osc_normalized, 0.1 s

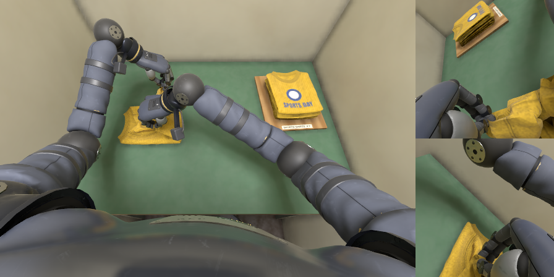R 396 212 909, 13 11 -99, -11 99 9, 0, tips 15 46 121, 18 61 125, 4 58 125, -13 53 121, -27 54 109. L 559 234 909, -2 5 -100, -32 95 5, 0, tips 12 -52 119, 23 -54 125, 4 -59 127, -12 -49 122, -28 -51 109. Base. Head 7 63. Camera 113 8 1425, 45 6 -89, 13 -99 0

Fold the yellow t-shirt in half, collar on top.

[-0.011, 0.069, -0.028, 0.010, 0.002, 0.004, 1.00, 0.000, 0.000, 0.000, 0.000, 0.000, 0.000, 0.000, 0.000, 0.000, 0.000, 0.000, 0.000, 0.000, 0.000, 0.000, -0.012, 0.074, -0.029, 0.000, 0.001, 0.037, 1.00, 0.000, 0.000, 0.000, 0.000, 0.000, 0.000, 0.000, 0.000, 0.000, 0.000, 0.000, 0.000, 0.000, 0.000, 0.000, 0.000, 0.000, 0.000, 0.000, 0.000]
